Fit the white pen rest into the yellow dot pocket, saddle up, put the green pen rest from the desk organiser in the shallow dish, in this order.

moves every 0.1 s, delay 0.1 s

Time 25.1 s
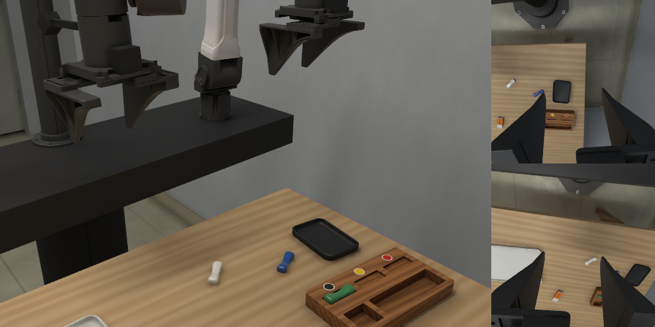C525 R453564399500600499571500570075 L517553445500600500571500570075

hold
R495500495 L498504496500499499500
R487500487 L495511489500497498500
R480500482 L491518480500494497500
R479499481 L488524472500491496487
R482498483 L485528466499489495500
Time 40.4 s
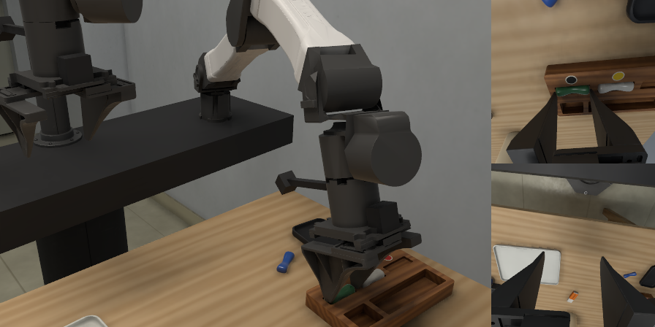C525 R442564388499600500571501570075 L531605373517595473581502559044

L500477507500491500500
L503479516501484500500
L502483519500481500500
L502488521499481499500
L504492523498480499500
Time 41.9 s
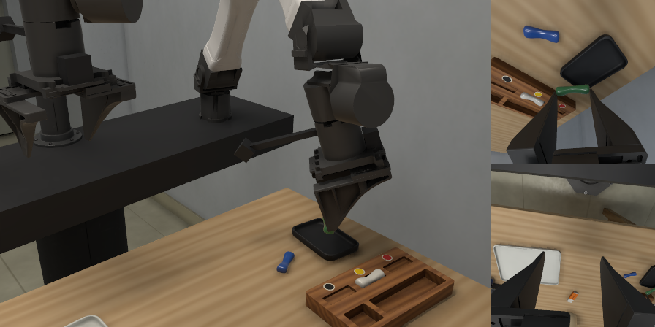C525 R442564388499600500571501570075 L532598405531595497506501600044

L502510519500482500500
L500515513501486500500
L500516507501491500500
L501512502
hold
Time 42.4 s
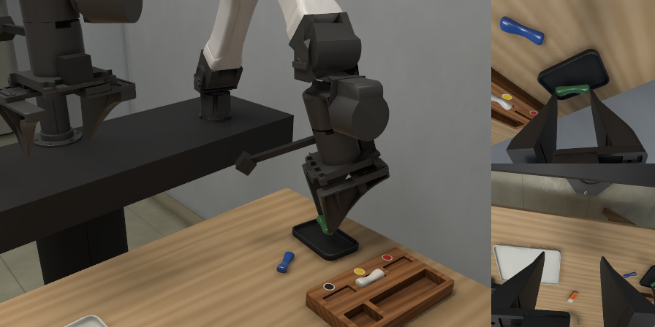C525 R442564388499600500571501570075 L532603412530595506483500598044

hold
hold
L500507501502499494500
L499511501503499487500
L500512502504498484500
L499511502504499486500
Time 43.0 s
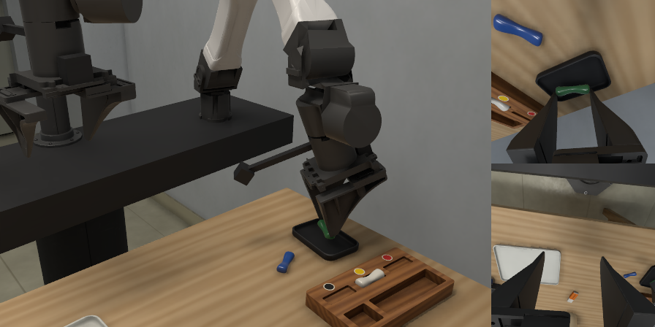C525 R442564388499600500571501570075 L532605412538592507482500598044

L500509501502499491500
L500508500
L500506500
hold
hold
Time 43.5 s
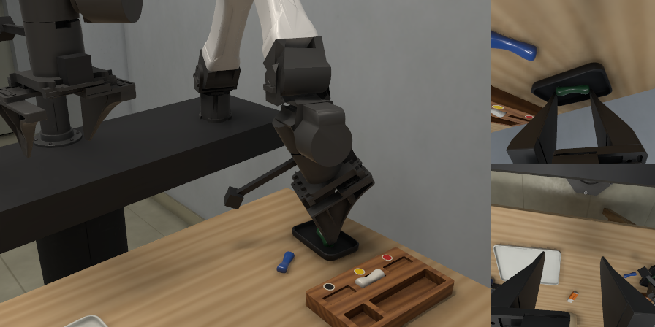C525 R442564388499600500571501570075 L531609412549586511480499598044

L499504501501500499512
hold
L500504501
L500503501500500500500
L499495499
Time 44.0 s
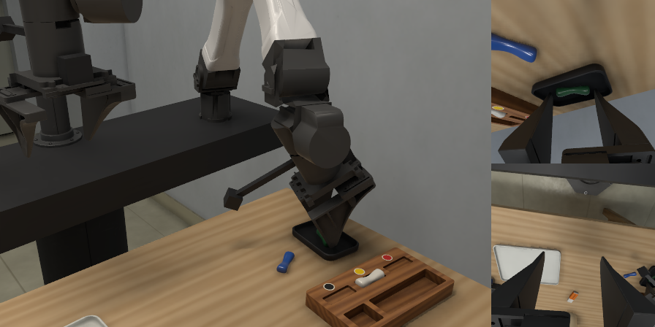C525 R442564388499600500571501570075 L532609412550586511480499598056

L500481497499500500500
L501468497498500499500
L500459496
L502458497
L501460498
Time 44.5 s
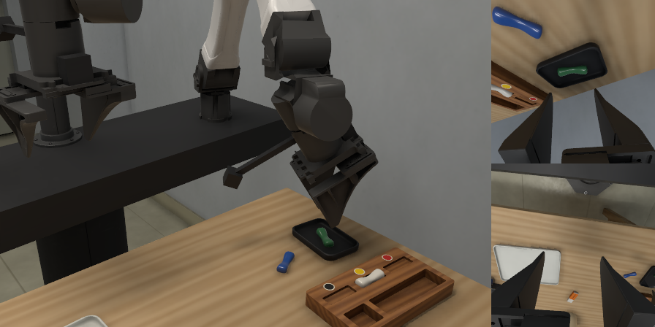C525 R442564388499600500571501570075 L532598412550586510480500598056

L499464499
L499468500
L500476500
L500486500
hold
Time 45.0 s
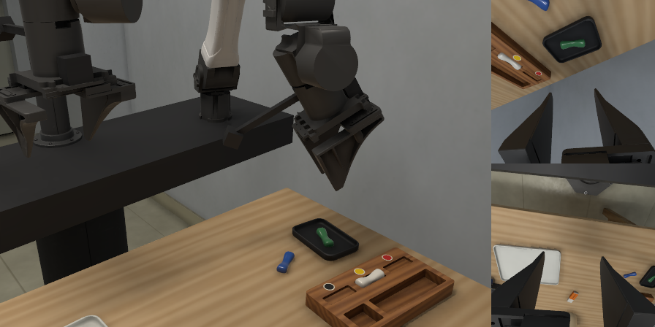C525 R442564388499600500571501570075 L532584411550586510480500598056

L499496499
hold
hold
hold
hold
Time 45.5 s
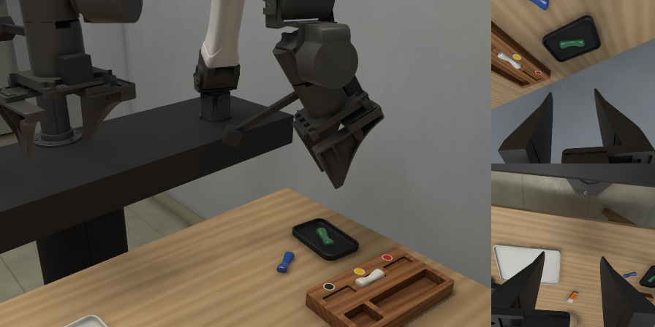C525 R442564388499600500571501570075 L532584412550586510480500598056

hold
hold
hold
hold
hold
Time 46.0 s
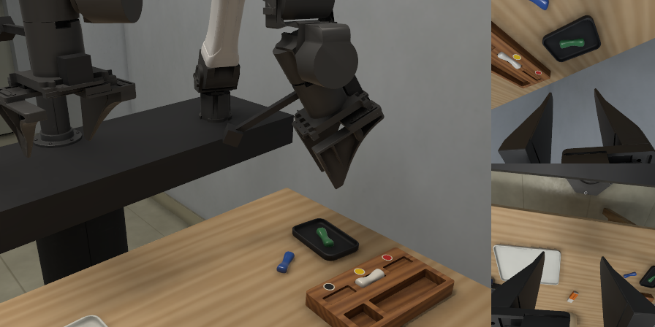C525 R442564388499600500571501570075 L532584412550586510480500598056

done
